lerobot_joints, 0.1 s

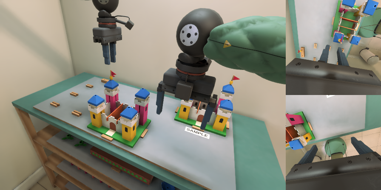R joints 49 40 -75 118 -124 93 74, 590 -91 195, 0 0 -100, -1 -100 0, 110. L joints 89 49 -113 108 83 -67 -30, 718 240 256, -2 -3 -100, -100 -1 2, 26. Torso joints 911. Base. Camera 259 -134 441, 78 37 -51, 46 -89 5
{"right_j1.pos": 48.9, "right_j2.pos": 39.9, "right_j3.pos": -74.8, "right_j4.pos": 118.5, "right_j5.pos": -123.5, "right_j6.pos": 93.1, "right_j7.pos": 74.1, "right_grip.pos": 100, "left_j1.pos": 89.2, "left_j2.pos": 49.0, "left_j3.pos": -112.6, "left_j4.pos": 107.7, "left_j5.pos": 83.4, "left_j6.pos": -66.9, "left_j7.pos": -29.8, "left_grip.pos": 24, "t1.pos": 910.9, "forward.pos": 0.0, "left.pos": 0.0, "turn_left.pos": 0.0}

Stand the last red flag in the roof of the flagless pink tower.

{"right_j1.pos": 48.7, "right_j2.pos": 39.8, "right_j3.pos": -74.9, "right_j4.pos": 118.1, "right_j5.pos": -123.8, "right_j6.pos": 92.7, "right_j7.pos": 73.8, "right_grip.pos": 100, "left_j1.pos": 88.0, "left_j2.pos": 48.6, "left_j3.pos": -112.1, "left_j4.pos": 100.6, "left_j5.pos": 85.0, "left_j6.pos": -66.0, "left_j7.pos": -36.2, "left_grip.pos": 24, "t1.pos": 915.9, "forward.pos": 0.0, "left.pos": -0.1, "turn_left.pos": 0.0}
